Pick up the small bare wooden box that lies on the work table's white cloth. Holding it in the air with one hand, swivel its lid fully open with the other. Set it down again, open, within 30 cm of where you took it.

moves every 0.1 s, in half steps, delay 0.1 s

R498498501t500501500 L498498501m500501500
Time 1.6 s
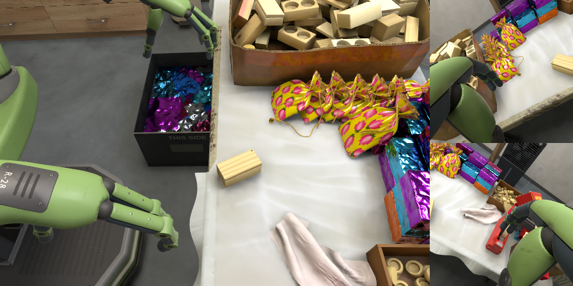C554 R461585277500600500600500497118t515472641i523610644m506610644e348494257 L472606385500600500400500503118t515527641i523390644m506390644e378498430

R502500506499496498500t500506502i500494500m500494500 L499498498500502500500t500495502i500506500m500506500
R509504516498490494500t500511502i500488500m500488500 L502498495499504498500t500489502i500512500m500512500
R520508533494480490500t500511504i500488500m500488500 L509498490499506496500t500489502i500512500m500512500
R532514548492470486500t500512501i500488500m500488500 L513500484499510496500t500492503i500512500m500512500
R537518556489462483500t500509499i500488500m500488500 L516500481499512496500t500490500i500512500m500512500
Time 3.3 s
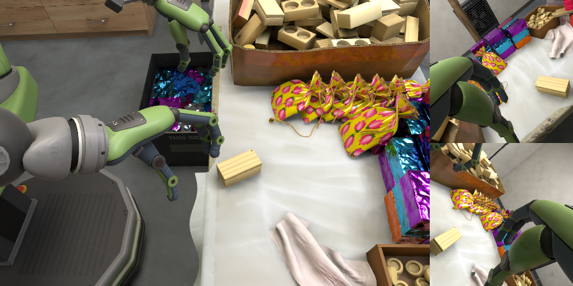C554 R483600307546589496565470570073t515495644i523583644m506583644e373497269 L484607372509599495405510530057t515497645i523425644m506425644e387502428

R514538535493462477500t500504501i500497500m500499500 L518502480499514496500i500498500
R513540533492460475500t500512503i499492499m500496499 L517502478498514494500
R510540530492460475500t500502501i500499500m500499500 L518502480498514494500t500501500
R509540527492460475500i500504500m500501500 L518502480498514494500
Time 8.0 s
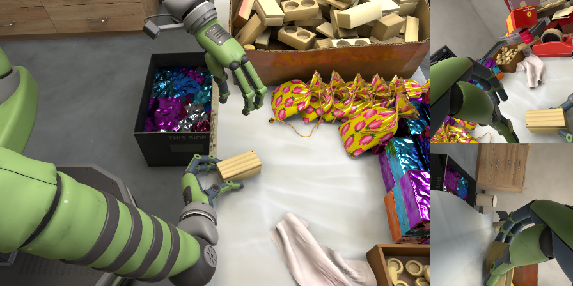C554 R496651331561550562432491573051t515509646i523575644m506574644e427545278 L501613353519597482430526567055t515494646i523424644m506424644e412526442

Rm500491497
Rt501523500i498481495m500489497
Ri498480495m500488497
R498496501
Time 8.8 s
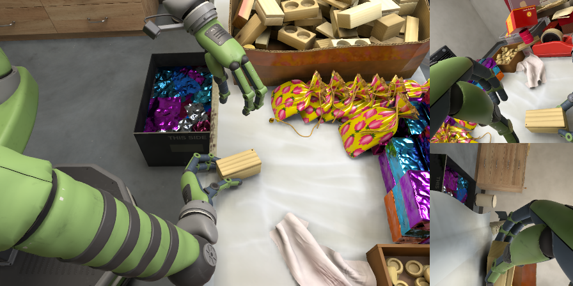C554 R496648331561550562432491573046t514514647i523575644m506574644e426544278 L501613353519597482430526567055t515494646i523424644m506424644e412526442

R498406501t503522501
R498410501
R499428498
R499456498
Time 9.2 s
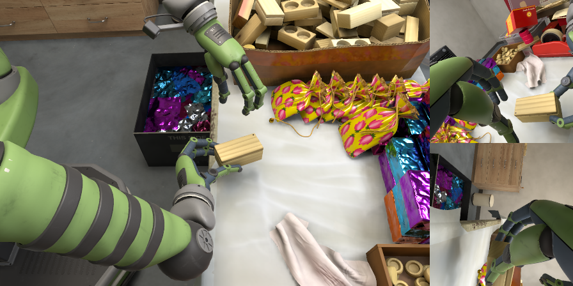C554 R496633331561550561433492573045t516514648i523575644m506574644e421534278 L501613353519597482430526567055t515494646i523424644m506424644e412526442

hold
R498494501
R498498501
hold
L499500496
L500514472
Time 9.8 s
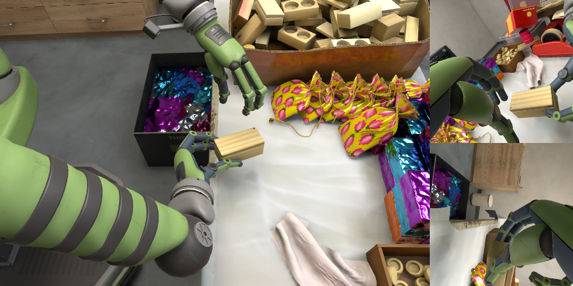C554 R496630331561550562432491573045t516514648i523575644m506574644e418530278 L501613353519597482430526567055t515494646i523424644m506424644e412527442

L504530445
L507534426
L508528428e519486398
L507514443e512488416
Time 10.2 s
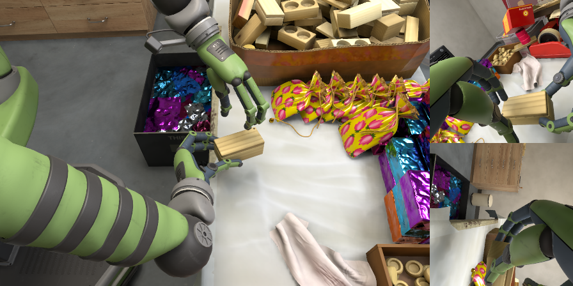C554 R496630331561550562433491573045t516514648i523575644m506574644e418530278 L502618345518597482430526567055t515494646i523424644m506424644e415525432

L504506455e507492437
L507498463
L509498462
L518498458
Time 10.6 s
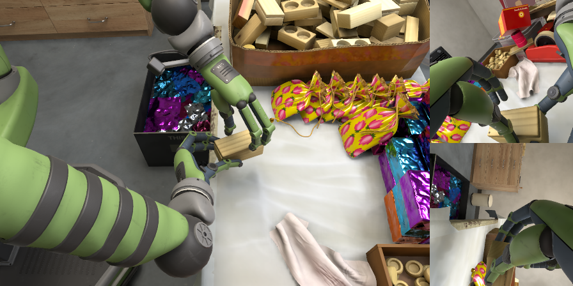C554 R496630331561550562432491573045t516514648i523575644m506574644e418530278 L504620336519597482430526567055t515495646i523424644m506424644e417523420

L529498454
L546498460
L560500467
L571500483
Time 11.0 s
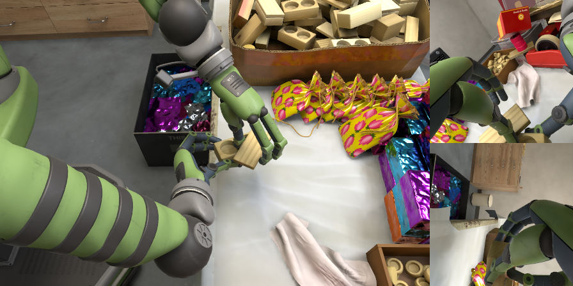C554 R496630331561550562433491573045t516514648i523575644m506574644e418530278 L509620328519597482430526567055t515495646i523424644m506424644e423531419

L575502498
L573504520
L564506537
L550504549
